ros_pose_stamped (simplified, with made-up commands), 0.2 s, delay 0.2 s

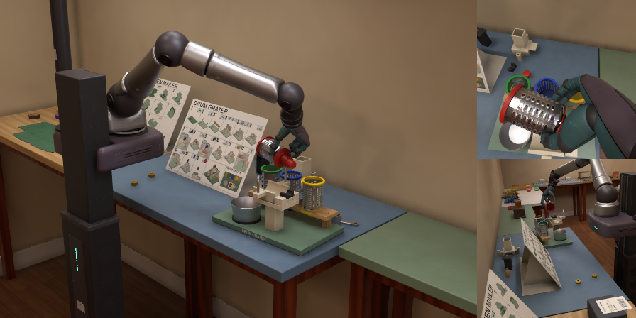R 295 -467 1142, -15 50 -85, 94 -18 -27, 54, tips 14 10 124, 24 78 125, 6 80 125, -10 43 56, -22 42 51. Base. Camera -1103 -1708 1759, 66 68 -32, 71 -70 0
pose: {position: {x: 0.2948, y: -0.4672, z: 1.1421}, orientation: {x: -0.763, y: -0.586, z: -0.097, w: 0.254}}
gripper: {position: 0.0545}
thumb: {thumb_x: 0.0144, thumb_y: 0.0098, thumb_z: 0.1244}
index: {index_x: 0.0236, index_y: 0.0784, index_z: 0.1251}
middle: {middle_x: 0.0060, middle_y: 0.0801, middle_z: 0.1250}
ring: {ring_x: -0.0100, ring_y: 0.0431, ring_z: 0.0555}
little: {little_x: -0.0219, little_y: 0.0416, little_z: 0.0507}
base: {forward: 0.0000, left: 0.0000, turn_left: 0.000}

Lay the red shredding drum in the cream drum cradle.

pose: {position: {x: 0.2666, y: -0.4863, z: 1.1088}, orientation: {x: -0.696, y: -0.693, z: -0.114, w: 0.148}}
gripper: {position: 0.0395}
thumb: {thumb_x: 0.0156, thumb_y: 0.0339, thumb_z: 0.1214}
index: {index_x: 0.0226, index_y: 0.0665, index_z: 0.1232}
middle: {middle_x: 0.0063, middle_y: 0.0680, middle_z: 0.1224}
ring: {ring_x: -0.0102, ring_y: 0.0429, ring_z: 0.0556}
little: {little_x: -0.0211, little_y: 0.0408, little_z: 0.0516}
base: {forward: -0.0002, left: 0.0000, turn_left: 0.000}
